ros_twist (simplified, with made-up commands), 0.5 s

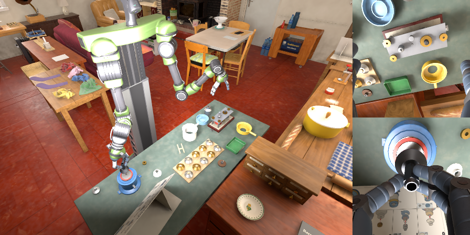R 362 -421 983, -1 2 -100, -24 97 3, 10, tips 0 -16 145, 12 11 146, -12 11 146. L 385 480 1067, 0 0 -100, 34 94 0, 126, tips 0 75 145, 12 -74 147, -12 -74 147. Base. Camera 1036 -610 1875, -55 51 -66, 70 72 -3

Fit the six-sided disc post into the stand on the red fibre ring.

right_twist: {linear: {x: -0.001, y: 0.000, z: -0.005}, angular: {x: 0.00, y: 0.00, z: 0.00}}
right_gripper: {position: 0.000}
right_thumb: {thumb_x: 0.000, thumb_y: 0.000, thumb_z: 0.000}
right_index: {index_x: 0.000, index_y: 0.000, index_z: 0.000}
right_middle: {middle_x: 0.000, middle_y: 0.002, middle_z: 0.002}
left_twist: {linear: {x: 0.000, y: 0.000, z: 0.000}, angular: {x: 0.00, y: 0.00, z: 0.00}}
left_gripper: {position: 0.126}
left_thumb: {thumb_x: 0.000, thumb_y: 0.000, thumb_z: 0.000}
left_index: {index_x: 0.000, index_y: 0.000, index_z: 0.000}
left_middle: {middle_x: 0.000, middle_y: 0.000, middle_z: 0.000}
cmd_vel: {linear: {x: 0.000, y: 0.000}, angular: {z: 0.000}}
